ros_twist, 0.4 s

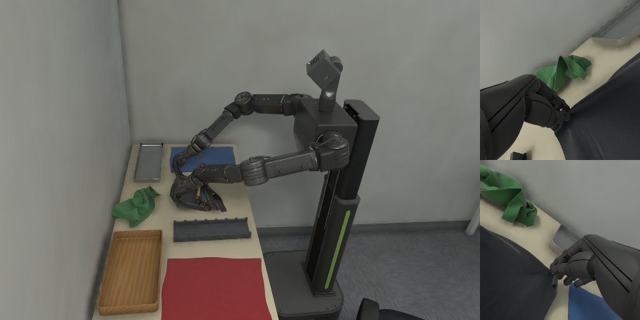R 654 -237 48, 16 13 -98, 99 -5 15, 0, tips 15 43 104, 20 47 107, 4 40 104, -11 38 102, -23 40 92. L 659 -23 47, 14 -12 -98, -99 5 -15, 0, tips 13 -34 105, 19 -44 106, 4 -41 105, -10 -38 102, -23 -40 92. Base. Camera 636 1297 1069, -16 -84 -52, -99 14 7

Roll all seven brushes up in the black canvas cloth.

right_twist: {linear: {x: -0.005, y: 0.001, z: -0.045}, angular: {x: -0.01, y: -0.01, z: 0.00}}
right_gripper: {position: 0.000}
right_thumb: {thumb_x: -0.008, thumb_y: -0.040, thumb_z: 0.030}
right_index: {index_x: 0.004, index_y: 0.022, index_z: 0.015}
right_middle: {middle_x: 0.001, middle_y: 0.010, middle_z: 0.006}
right_ring: {ring_x: 0.000, ring_y: 0.000, ring_z: 0.000}
right_little: {little_x: 0.000, little_y: 0.000, little_z: 0.000}
left_twist: {linear: {x: -0.003, y: -0.002, z: -0.046}, angular: {x: 0.02, y: -0.04, z: 0.01}}
left_gripper: {position: 0.001}
left_thumb: {thumb_x: 0.000, thumb_y: 0.000, thumb_z: 0.000}
left_index: {index_x: 0.000, index_y: 0.000, index_z: 0.000}
left_middle: {middle_x: 0.000, middle_y: 0.000, middle_z: 0.000}
left_ring: {ring_x: 0.000, ring_y: 0.000, ring_z: 0.000}
left_little: {little_x: 0.000, little_y: 0.000, little_z: 0.000}
cmd_vel: {linear: {x: 0.000, y: 0.000}, angular: {z: 0.000}}
